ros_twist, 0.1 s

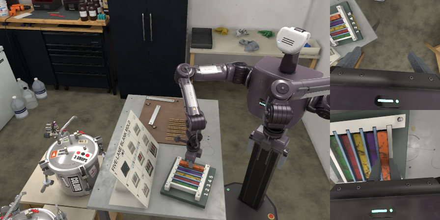R 487 -210 84, 0 0 -100, -94 -33 0, 18. L 511 123 404, 0 0 -100, 0 100 0, 110. Base. Camera 1259 277 1162, -59 -51 -62, -65 76 -1

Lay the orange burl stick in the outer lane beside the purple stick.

right_twist: {linear: {x: 0.001, y: 0.003, z: -0.023}, angular: {x: 0.00, y: 0.00, z: 0.00}}
right_gripper: {position: 0.000}
left_twist: {linear: {x: 0.000, y: 0.000, z: 0.000}, angular: {x: 0.00, y: 0.00, z: 0.00}}
left_gripper: {position: 0.110}
cmd_vel: {linear: {x: 0.000, y: 0.000}, angular: {z: 0.00}}
